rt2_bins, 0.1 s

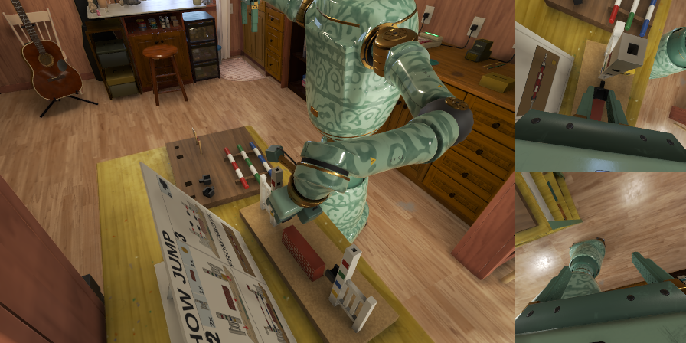R 337 -237 286, 0 0 -100, 0 -100 0, 110. L 496 507 102, 7 -40 -91, -98 -19 1, 23. Base. Camera 675 860 559, -24 -72 -65, -95 32 -1

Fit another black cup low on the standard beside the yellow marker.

0 128 128 128 128 128 128 0 128 127 129 130 128 128 252 128 128 128
